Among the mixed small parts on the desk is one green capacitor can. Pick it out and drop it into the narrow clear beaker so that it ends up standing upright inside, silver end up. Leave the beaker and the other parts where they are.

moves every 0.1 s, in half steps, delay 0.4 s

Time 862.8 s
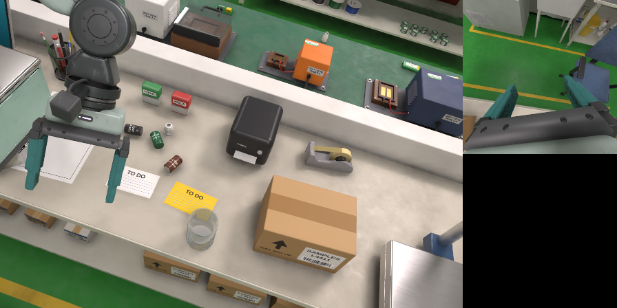C553 R454619314482579441403477499094e398537379

hold
R500504514
R502508538502498498500
R506514564502496496500
R508520582502496496500
R510528598504494496500
R508530604504494496500
R510532608504494494500
R510536610506494494500
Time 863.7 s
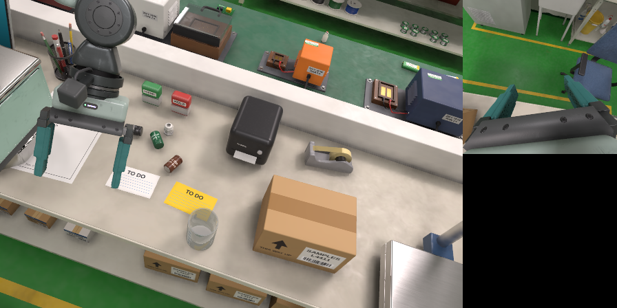C553 R455621323485580441402479497094e397536381

R510538608506494494500
R510540608506494494460
R512542604506494494460
R512546606506492494460
R512550602504492494460
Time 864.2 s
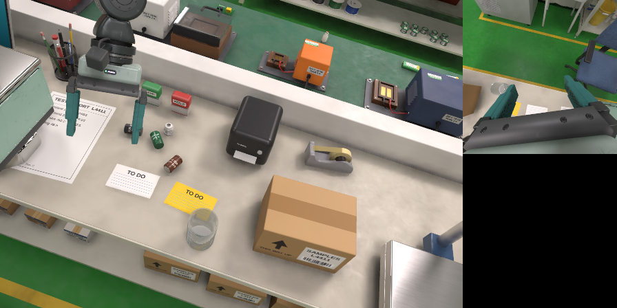C553 R458630353493582444402485490094e396535389

R514554602506492494469
R512558596506492494500
R514564596506492492500
R514568590506492490500
R516574590506490490500
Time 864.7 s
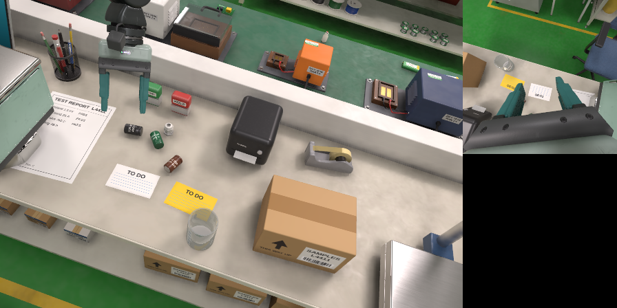C553 R461642380501585447402490484048e403537395

R516580580506488490500
R516586572508488490500
R516594562508490490500
R518600554508490490500
R518602542506488490500
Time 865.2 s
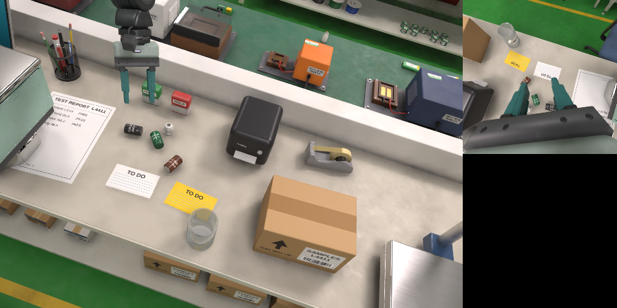C553 R465660403512587451403499475046e416545404

R516596528506488490500
R514588516506490490500
R512578506506492492500
R510562500504494494500
R508550496e526540512
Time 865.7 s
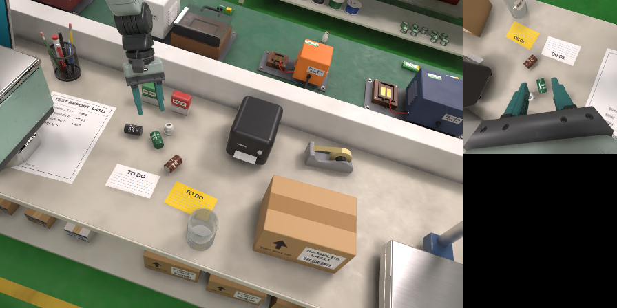C553 R468683415522588457406508467046e428557414

R506532496500498498500e518528504
R502514498
hold
R500500500
hold
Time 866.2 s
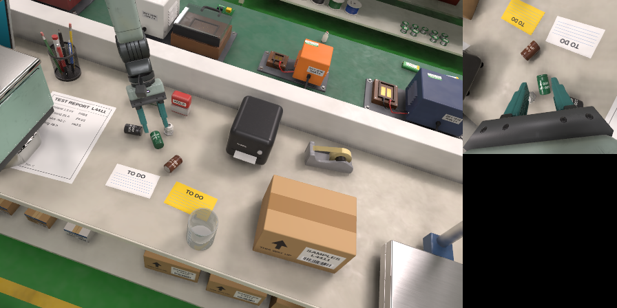C553 R471701416529588461408513463046e438571422

hold
R500502500
R502516494
R506532490500498500500
R504540490
R502542494
R500536498
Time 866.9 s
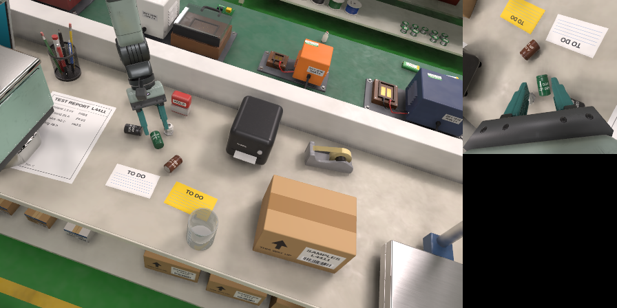C553 R471703415529588462408514462046e439573422

R500526500
R500514502
hold
hold
R498500500500500500476
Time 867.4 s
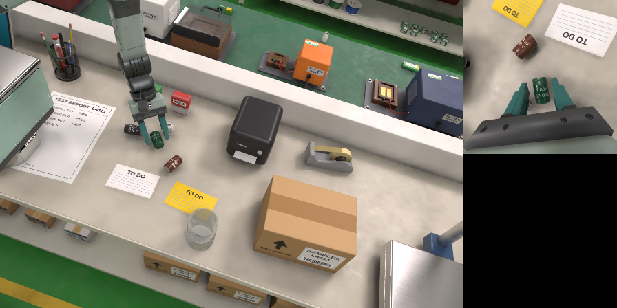C553 R472711414529588462409514462046e442580424

hold
R500500500
hold
hold
hold
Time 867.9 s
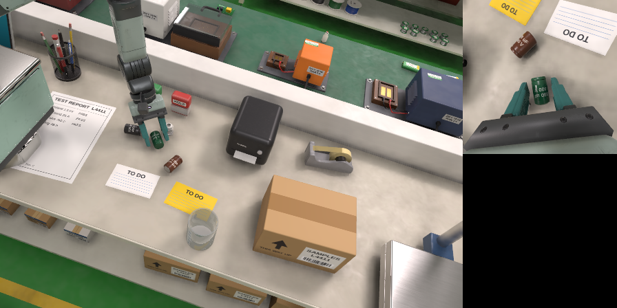C553 R472713414529588462409514462031e443581424

R500482500506502500500
R500464500512504500490
R500458498522508500500
R500462494532510502500
R502466484538512502500
R504470474540514502500
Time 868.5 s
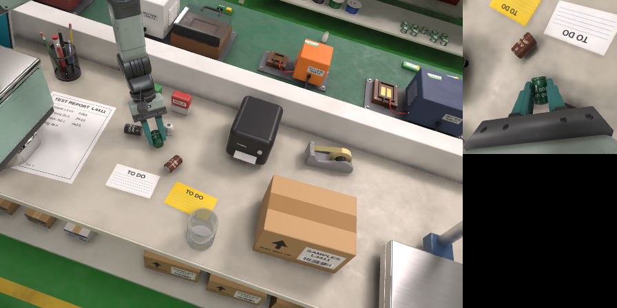C553 R472710414529589464408515463029e443580423

R504478464540514502500
R506484452540514502500
R508490444540512504500
R510494436540512502500
R512498428540514502500
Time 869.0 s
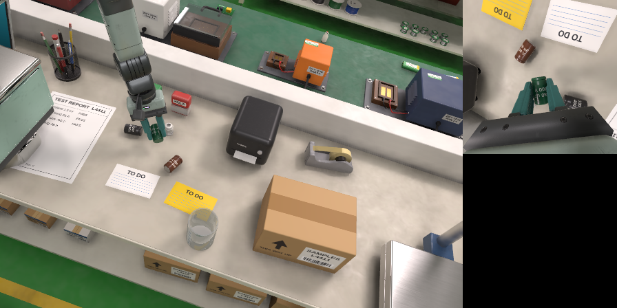C553 R473701409525596492405523480029e439566400

R512502426538514502500
R514502422540514502500
R512502422540512502500
R514502420538512500500
R514504422538514500500
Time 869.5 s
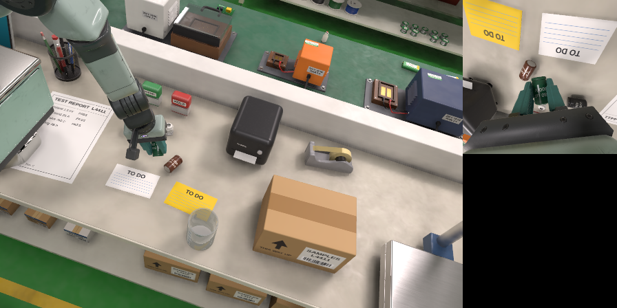C553 R475700393524595522403524500028e433569364

R512510424540514502500e480554428
R510514428540514502500e482564432
R508518436538514502500e484570438
R508520442538514502500e484576442
R508522454538512502500
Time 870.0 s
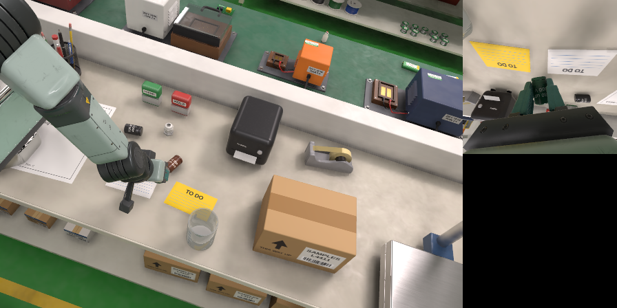C553 R478700375527584548404521517028e428576347

R506526462538514502500
R506524476538514500500
R504524486536512500500
R502522494524508500500
R500522498514506502500
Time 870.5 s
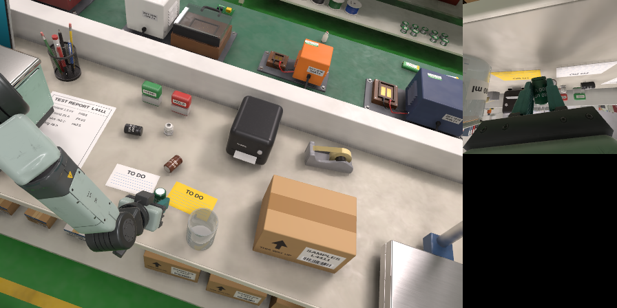C553 R480706359532561572407508535028e423599329

R500512502
hold
hold
hold
R500500500500500500514
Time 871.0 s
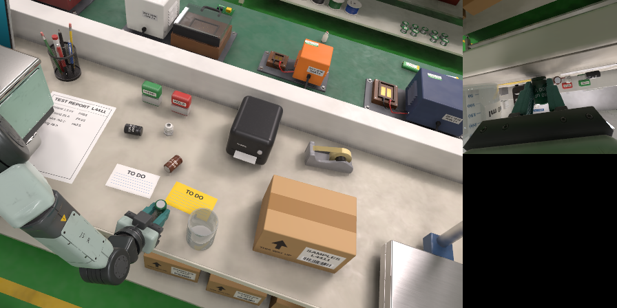C553 R481711357537547580409500542028e421612325

hold
hold
hold
hold
hold
R500500500494500502500
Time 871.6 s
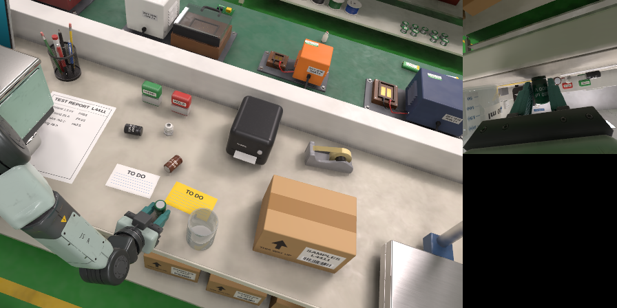C553 R481711357537547580409500542043e421613325

R502498500482500508500
R502496502472500512500
R502496502466500516500
R500496502466500518500e524432542
R500494502464500518500
R498494500464500516500
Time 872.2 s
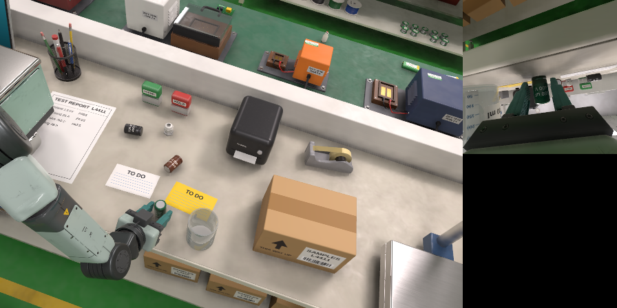C553 R481711358535557574409500542042e424606328

R500494500464498516500
R500492500464500518500
R500492500464500518500
R500492498464500518500
R498492498464500518500
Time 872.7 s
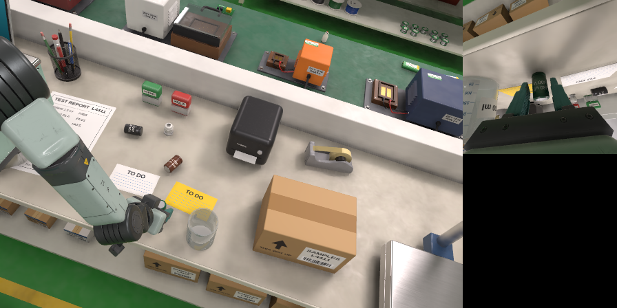C553 R481710358525581552409500542042e431590341

R498492500464500516500
R498492500464498516500
R500490498464500516500
R500490498466500516500
R500492500474500512500
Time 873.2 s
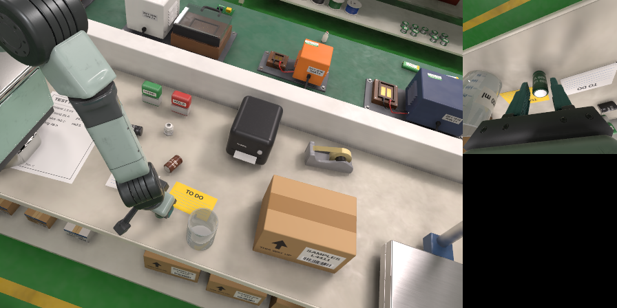C553 R481708357512596527410500543042e439581360

R500496500
hold
R498500498500500502500
R500500500
hold
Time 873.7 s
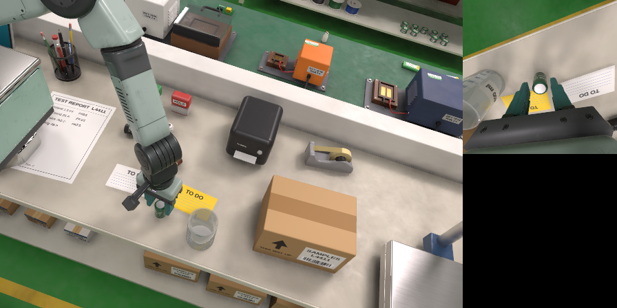C553 R481705357501600500409501542042e446579387

R500500500
R500500500500500500480
hold
hold
hold
hold
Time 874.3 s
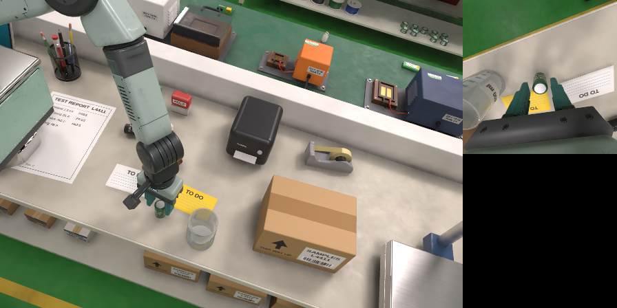C553 R480705357500600500409500542042e446579388

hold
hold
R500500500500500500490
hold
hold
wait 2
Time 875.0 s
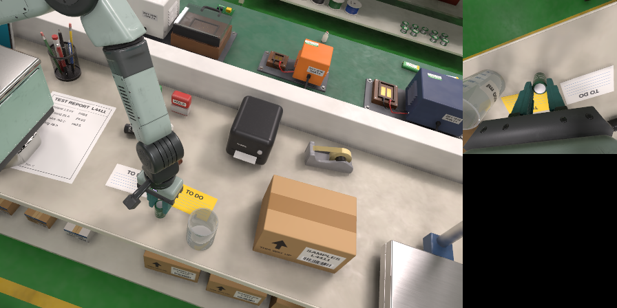C553 R480705357500600500409500543029e446579388

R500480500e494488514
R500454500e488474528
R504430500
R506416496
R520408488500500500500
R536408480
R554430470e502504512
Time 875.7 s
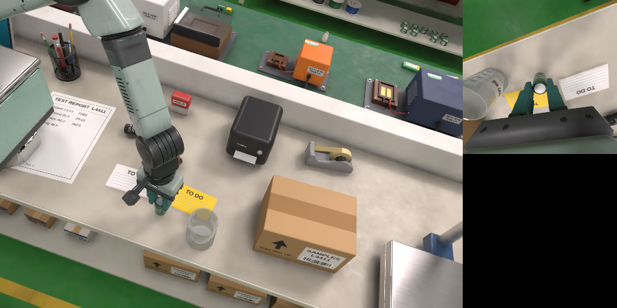C553 R481699357500600500409500542029e445577390

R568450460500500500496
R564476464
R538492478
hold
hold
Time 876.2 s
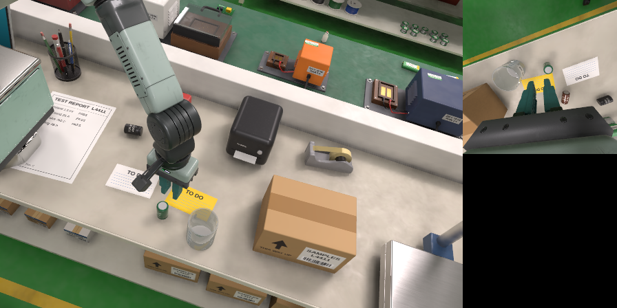C553 R491678351500600500409500542019e442571395

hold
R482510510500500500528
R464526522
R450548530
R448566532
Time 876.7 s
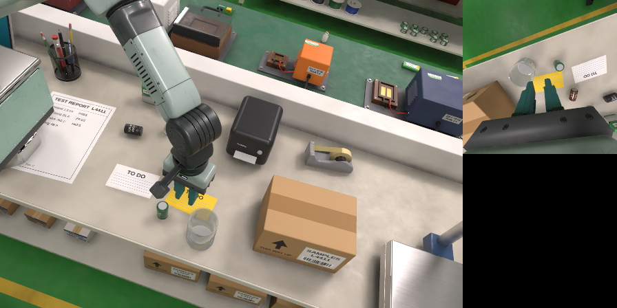C553 R496677348500600500409500542022e444574393

R456578526
R468580520
R478574512
R486564508
R494550504e514526484
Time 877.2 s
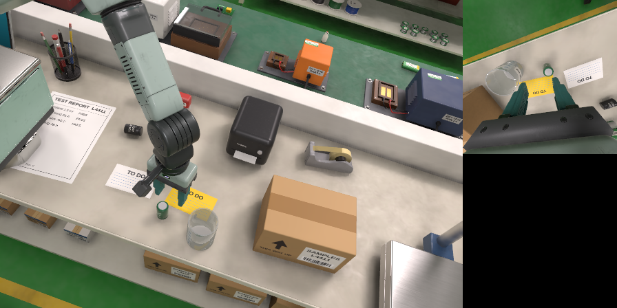C553 R485689355500600500409500542050e444574396

R498538500
R500520500
hold
R500500500
hold
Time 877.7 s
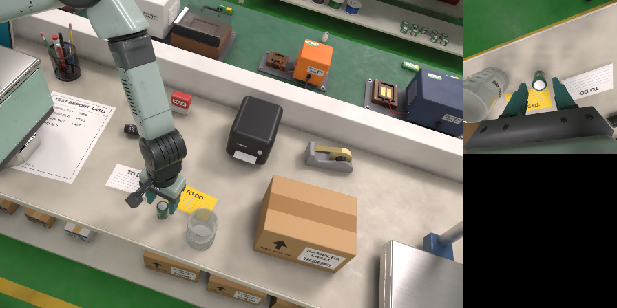C553 R482705357500600500409500543050e448581393

R500500500500500500472
hold
hold
hold
hold
hold
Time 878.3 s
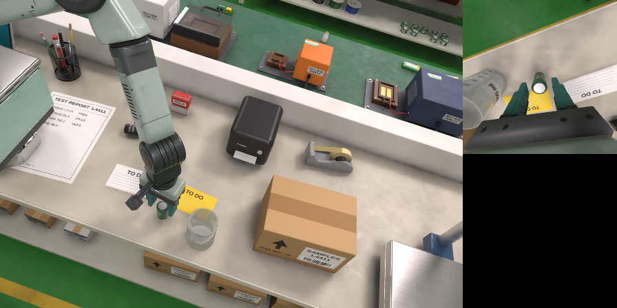C553 R482706357500600500409500542040e448582393

R500478500
R500454500500500500490
R504432498
R506420496
R518410490
R532410482
R550426470e494490490
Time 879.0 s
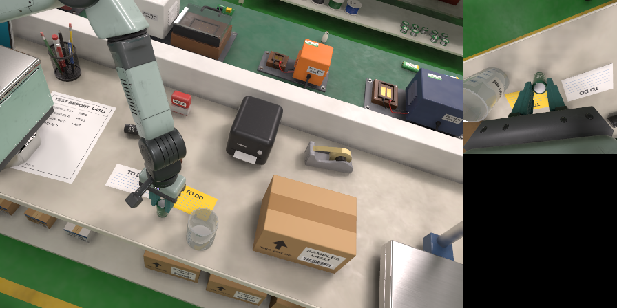C553 R482700357500600500409500542029e445577395

R564448462
R568472458
R566490462
R556502468
R546508472
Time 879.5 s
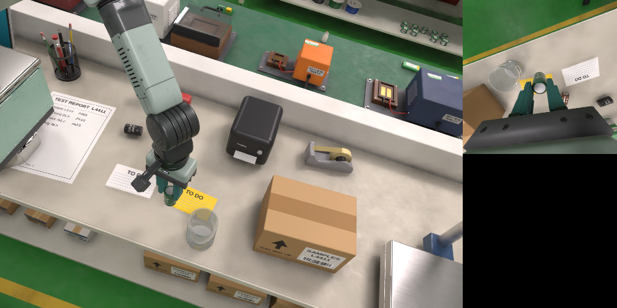C553 R490679352500600500409500542029e442572395

R534512480
R524514486
R512510494
hold
hold
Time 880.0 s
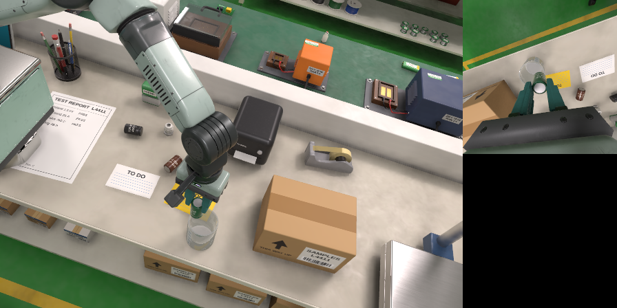C553 R505677343499600500409499542029e448583388

R500500500
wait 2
R502524498
R502548498
R500564500500500502500
R500562500
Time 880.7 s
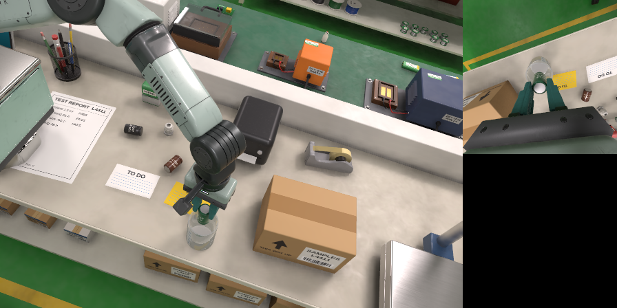C553 R507679342500600500409500542029e449585387

R500556500
R500546500
R500538500e504520488
R500526498e502512488
R500516498e502508494
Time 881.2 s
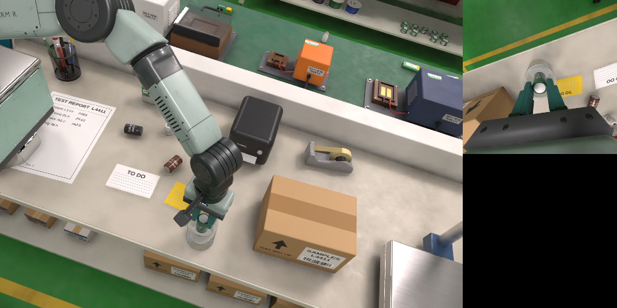C553 R507693342499600500409499542029e452594386

hold
hold
hold
R500498500500500500515
R500498500500500500505
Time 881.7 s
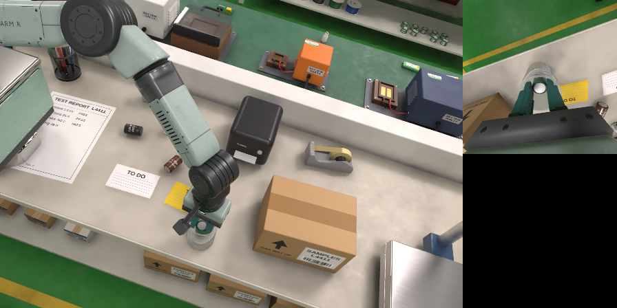C553 R507699342499600500409499542029e453597384

hold
hold
hold
hold
R500490500
R500472500
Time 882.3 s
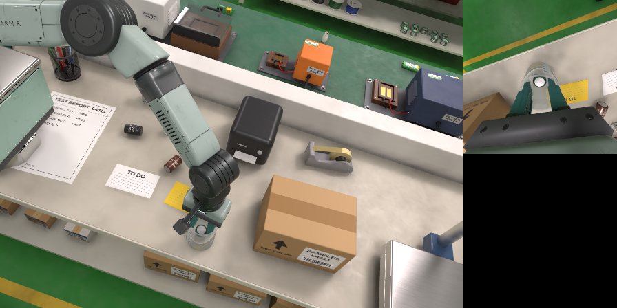C553 R507699342499600500409499542034e453597384

R502452500500500498500
R502442500500500496500
R504442498496500490500
R504450498492500480500
R508456498490500472540
R508454498488500468540
R508454496488500468540
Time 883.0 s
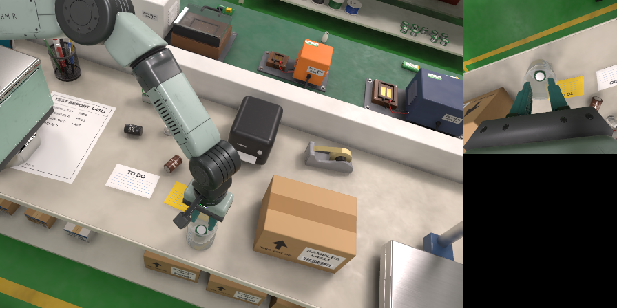C553 R507689342501600500409501542034e450589386

R508452496488500468540
R508456496488500470532
R506458496488500472500
R504468498490500480500
R502482500496500490500
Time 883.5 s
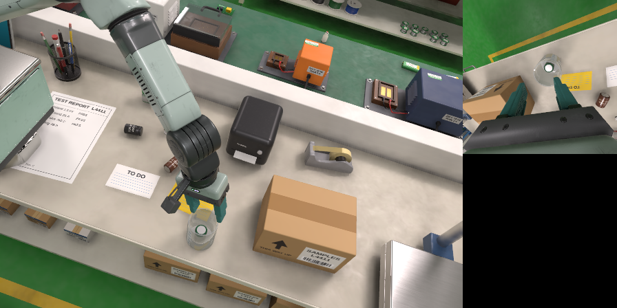C553 R509677341527596490413528541069e442572389

hold
hold
R500502500500500500500
hold
R500500500
